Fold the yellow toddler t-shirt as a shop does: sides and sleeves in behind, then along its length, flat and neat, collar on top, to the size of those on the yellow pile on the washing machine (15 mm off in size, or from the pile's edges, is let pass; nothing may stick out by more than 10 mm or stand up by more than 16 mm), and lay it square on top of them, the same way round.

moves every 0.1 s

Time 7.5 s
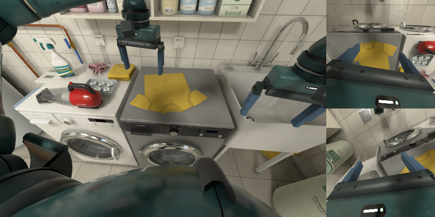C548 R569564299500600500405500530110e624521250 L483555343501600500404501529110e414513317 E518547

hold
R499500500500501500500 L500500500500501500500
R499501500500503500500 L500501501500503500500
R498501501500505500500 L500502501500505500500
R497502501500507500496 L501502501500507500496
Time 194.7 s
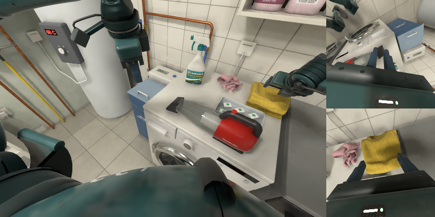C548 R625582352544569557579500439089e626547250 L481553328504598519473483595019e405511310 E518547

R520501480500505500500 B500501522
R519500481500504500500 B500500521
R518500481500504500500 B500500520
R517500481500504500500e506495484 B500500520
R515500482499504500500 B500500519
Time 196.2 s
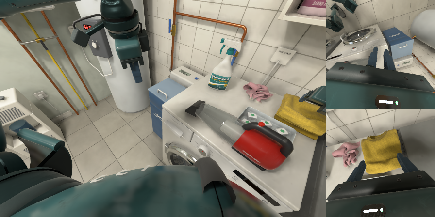C548 R646583328553569549568500426089e633545229 L481553328504598519473483595019e405511310 E518547

R503500496 B500500504
R502500497
hold
hold
hold
R500500500 E497499
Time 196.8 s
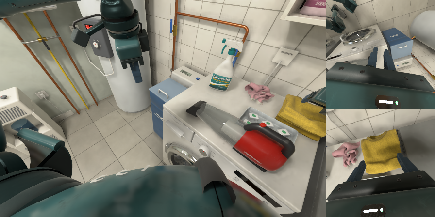C548 R647582327553569549567500426089e633545227 L481553328504598519473483595019e405511310 E518547

E481496
E452490
E417483
E387477
E367473
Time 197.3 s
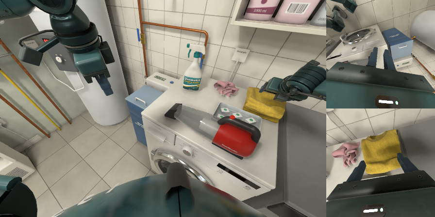C544 R614584363538569562585500448089e628546264 L454554318499598519448483584019e386512280 E502544

E361472
E371474
E394479
E429486
hold
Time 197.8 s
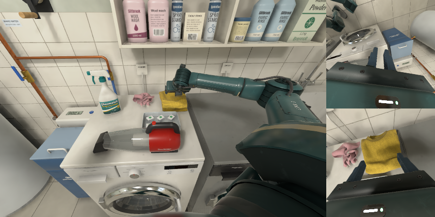C537 R512587403494569572600500508089e582549332 L410557272487598515409483537019e378515201 E465537

hold
hold
hold
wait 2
R500500501
R499500504
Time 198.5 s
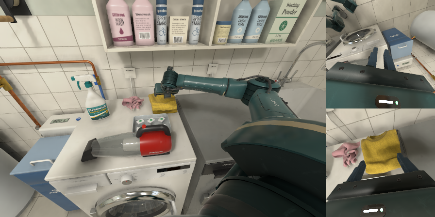C536 R502587404490569572599500514089e577549336 L408557267487598514407483532019e380515194 E462536

R498500509
R496501516
R495503521
R495504522
R496505522
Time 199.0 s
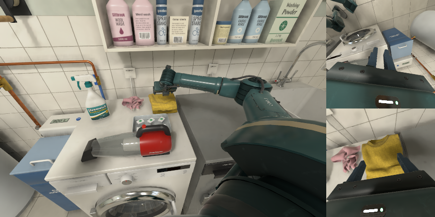C536 R500588412490569571599500514089e572550338 L408557267487598514407483532019e380515194 E462536

R496505521
R496506520500499500500
R497507518
R498510517
R498513516
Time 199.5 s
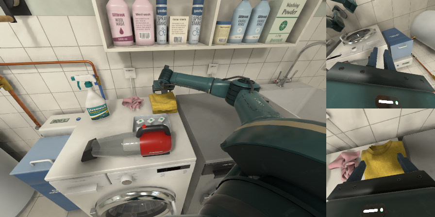C536 R498591423489569571599500515089e565552341 L408557267487598514407483532019e380515194 E462536

R497515515
R498514511
R499510507
R500505504
hold
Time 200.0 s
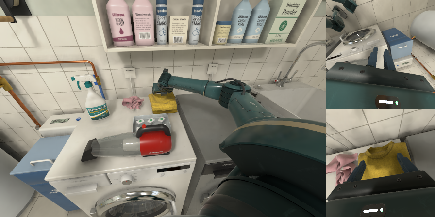C536 R498597428489569571599500515089e561554341 L408557267487598514407483532019e380515194 E462536

hold
hold
R500501500
R500503500
R500505500
R500505499
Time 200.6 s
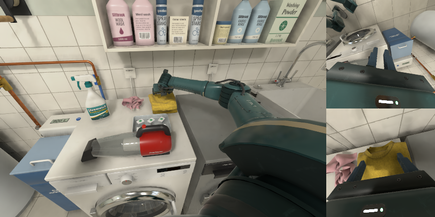C536 R498599428489569571599500515089e561555341 L408557267487598514407483532019e380515194 E462536

R500505499
R500505500
R500505500
R500505500
R500506500
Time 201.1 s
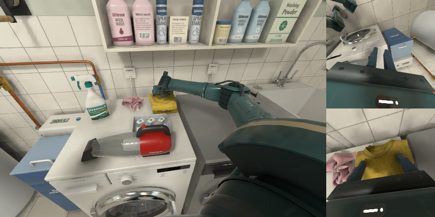C536 R497601428489569571599500515089e560556341 L408557267487598514407483532019e380515194 E462536

R500506500
R500506500
R500505500
R500505500
R500505500
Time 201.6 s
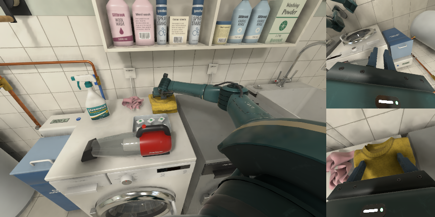C536 R497604428489569571599500515089e560557341 L408557267487598514407483532019e380515194 E462536

R500506500
R500506500
R500507499
R500499500
hold
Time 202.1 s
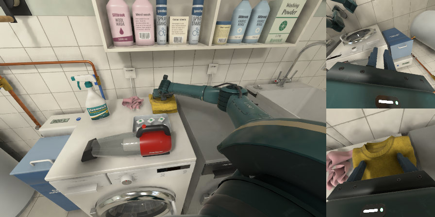C536 R497606428489569572599500515089e560558341 L408557267487598514407483532019e380515195 E462536

hold
hold
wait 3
R500501502
R500501503
R500501504499501499500
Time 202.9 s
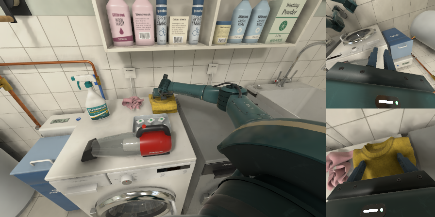C536 R497605428489569571599500515089e559557341 L408557267487598514407483532019e380515195 E462536

R500500505
R499500505500500500500
R499501505
R500501504
R499501504
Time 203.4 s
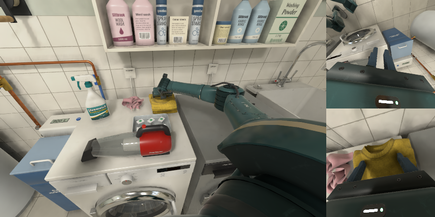C536 R497605431490570571599500514089e557558342 L408557267487598514407483532019e380515195 E462536

R499501505
R499501504
R500500503
hold
hold
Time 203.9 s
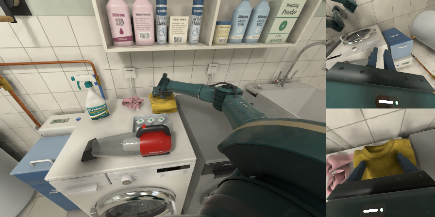C536 R497605432490570571599500514089e556558342 L408557267487598514407483532019e380515195 E462536

R500501501
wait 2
R500500500
R500499501
hold
R499499502
R499499502
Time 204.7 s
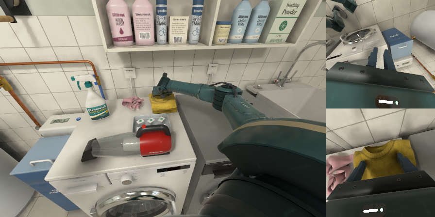C536 R497605433490570571599500514089e556558342 L408557267487598514407483532019e380515195 E462536

R500499502
R500500503
R499500503
R499500503
R499500503
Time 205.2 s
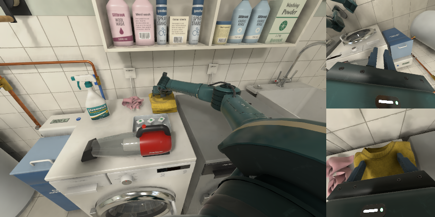C536 R497604434490570571599500514089e554557342 L408557267487598514407483532019e380515194 E462536

R499500503
hold
hold
R501501501
hold
hold
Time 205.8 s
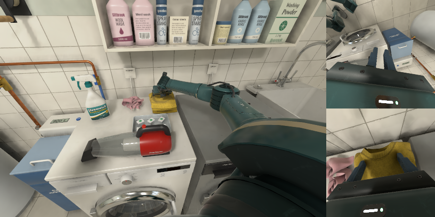C536 R497604435490570571599500514089e554558342 L408557267487598514407483532019e380515194 E462536

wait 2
R500496500
R500492500
R500487499
R500485498
R500484496
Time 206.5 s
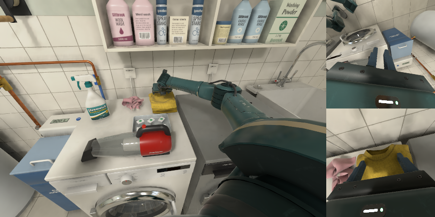C536 R497600434490570571599500514089e555556342 L408557267487598514407483532019e380515194 E462536

R500486495
R501487492
R501488490
R501489487
R502490486
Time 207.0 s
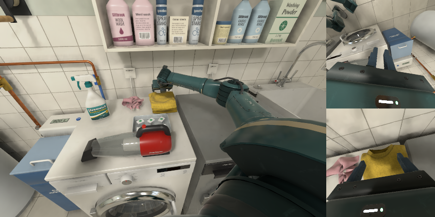C536 R497594430490570571599500514089e559553342 L408557267487598514407483532019e380515194 E462536

R502492487
R502495490
R501498494500500500500
hold
R500501500
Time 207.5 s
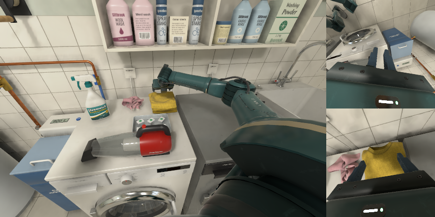C536 R498590425490569571599500514089e563552341 L408557267487598514407483532019e380515194 E462536

hold
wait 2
R500500496
R501499491
R503499485
R503499481
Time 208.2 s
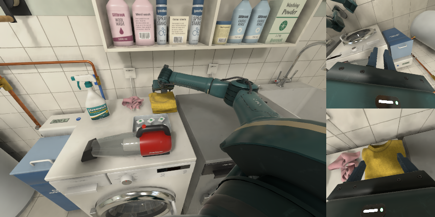C536 R498590422490569571599500514089e566552340 L408557267487598514407483532019e380515194 E462536

R503499480
R503499479
R503499479
R503499479
R503499480500500501500
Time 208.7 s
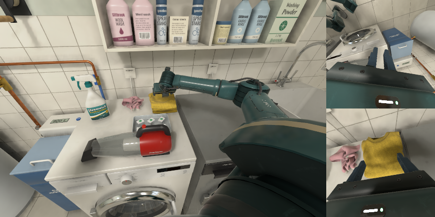C536 R500590410490569571599500514089e572552338 L408557267487598514407483532019e380515194 E462536

R504499481
R502499484
R502500488
R501500494
hold
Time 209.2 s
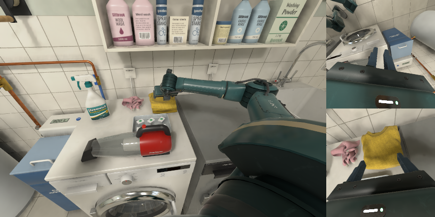C536 R501589403489569572599500514089e576551336 L408557267487598514407483532019e380515194 E462536

R500500500
hold
R500500500499500500497
R500501499498500500497
R501501497497500499495
R502502495495500499500
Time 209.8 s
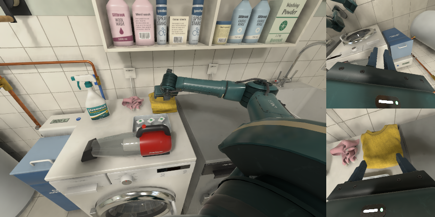C536 R501590402490571570599500514084e576551336 L408557267487598514407483532019e380515194 E462536

R502502494493500499494e499495501
R503504493492500499500
R503506492491500498496
R504507492490500498500
R503507493490500499497
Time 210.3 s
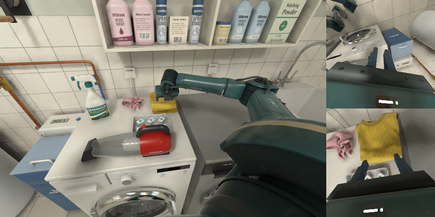C536 R503592398492581558599500515074e576550337 L408557267487598514407483532019e380515194 E462536

R503508494490500499500
R503509494490500498500
R502510495491500498500
R502511496491500498500
R503511497490500498500
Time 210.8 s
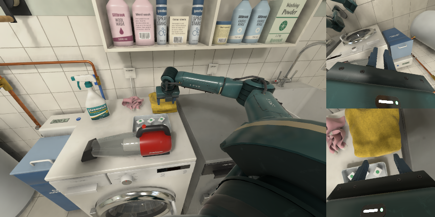C536 R504597395494590543599500515071e573550338 L408557267487598514407483532019e380515194 E462536

R503512497490500499500
R502514497491500499500
R502515498491500499500
R501515499493500499500
R501514499495501499500
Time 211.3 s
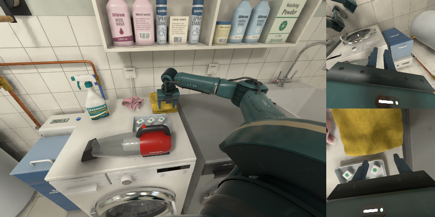C536 R505604394496596528599500515071e570552339 L408557267487598514407483532019e380515194 E462536

R500513501
R500510503
R500508503
R500505503
R500503502
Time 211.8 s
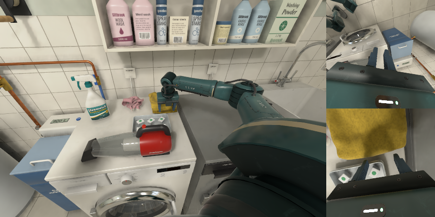C536 R505609396496597525599500514071e568554339 L408557267487598514407483532019e380515194 E462536

hold
hold
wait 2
R500500502
R499499503
R499499504
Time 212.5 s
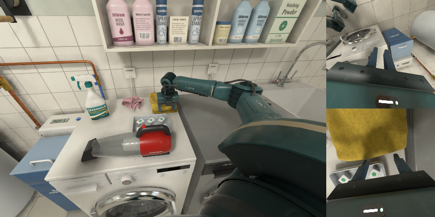C536 R505610396496597525599500514071e568554339 L408557267487598514407483532019e380515194 E462536

R499500504
R500500504
R499500504500499500500
R499500505500499500497
R499500505
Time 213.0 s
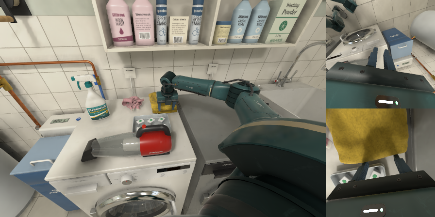C536 R505610399496597525599500515069e566554340 L408557267487598514407483532019e380515194 E462536

R499499504
R500499504
R500500504
R500500503
R500500503500500500503
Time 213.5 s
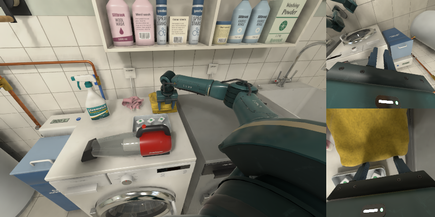C536 R504609400496597525599500515068e565554340 L408557267487598514407483532019e380515194 E462536

R500500502500500500503
hold
R500500500500500500497
hold
hold
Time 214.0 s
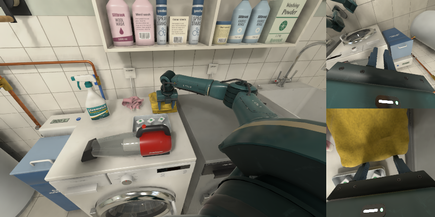C536 R504609401496597525599500515068e565554340 L408557267487598514407483532019e380515194 E462536

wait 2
R500499499
R500497498
R499494496501501500503
R499492496
R499490497
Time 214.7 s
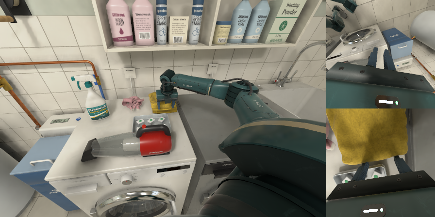C536 R504607400496596526599500514071e566553340 L408557267487598514407483532019e380515194 E462536

R499489499500500500507
R498488500
R497487501500500500510
R496487502
R497488503500500500509
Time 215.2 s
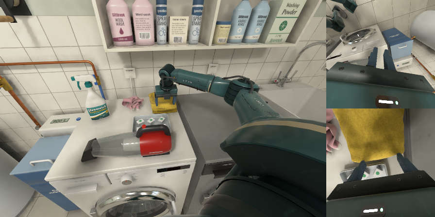C536 R503601400496596526599500514088e565552341 L408557267487598514407483532019e380515194 E462536

R498491503
R497494504500500500506
R496497506
R497500508500500500504
R498501510
